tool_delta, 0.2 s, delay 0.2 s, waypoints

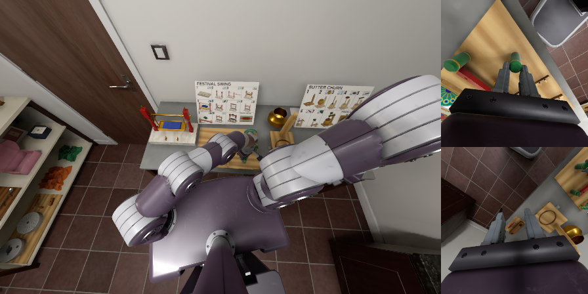R 415 575 165, -1 100 0, -73 -1 68, 40. L 147 854 364, 1 100 0, -80 1 -60, 23. Base. Camera 920, 0 89 46, 100 0 0

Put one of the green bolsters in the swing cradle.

R500501500 L500500488500500499477 B500499500
